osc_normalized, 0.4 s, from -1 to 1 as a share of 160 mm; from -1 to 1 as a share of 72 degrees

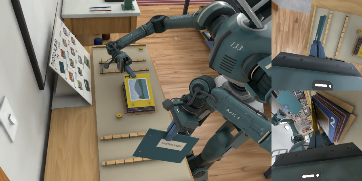R 444 -196 90, -35 90 -24, -1 -26 -96, 1. L 447 283 235, 39 9 -92, -9 -99 -14, 3. Base. Camera 698 691 884, -21 -69 -70, -97 25 5

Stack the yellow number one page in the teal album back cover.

[-0.001, -0.009, -0.049, 0.035, 0.001, 0.000, 0.99, 0.000, 0.000, 0.000, 0.000, 0.000, 0.000, 0.99, 0.000, 0.000, 0.000]
